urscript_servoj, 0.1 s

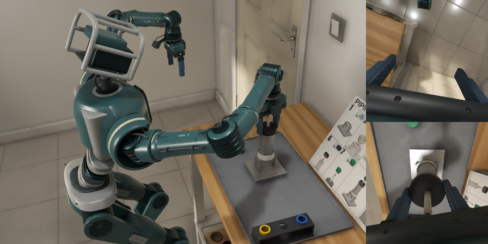R joints 119 49 -104 87 -72 99 -59, 490 -287 977, -1 0 -100, 99 11 -1, 58. L joints 135 51 -105 113 -56 98 -119, 362 206 1024, 0 0 -100, 0 100 0, 110. Torso joints 257. Base. Camera -156 -1205 1805, 28 77 -58, 91 -40 -8
servoj([2.0720, 0.8489, -1.8188, 1.5121, -1.2514, 1.7336, -1.0306]) # right
rq_move(121) # right
servoj([2.3545, 0.8826, -1.8330, 1.9689, -0.9859, 1.7131, -2.0786]) # left
rq_move(0) # left
set_torso([0.257])
set_base([0.000, 0.000, 0.0000])

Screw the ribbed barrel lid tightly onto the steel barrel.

servoj([2.1048, 0.8412, -1.8659, 1.5131, -1.2325, 1.7149, -0.6520]) # right
rq_move(134) # right
servoj([2.3552, 0.8821, -1.8326, 1.9676, -0.9851, 1.7142, -2.0791]) # left
